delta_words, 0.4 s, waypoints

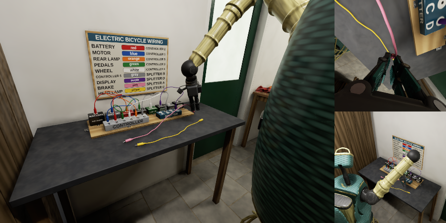R 174 297 829, 25 95 17, 12 -20 97, 11. Base. Camera 408, 1 37 93, 100 -3 0

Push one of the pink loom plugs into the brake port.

R right 37 down 2 away 86 cw 11 tipleft 19 close 11 B500500500
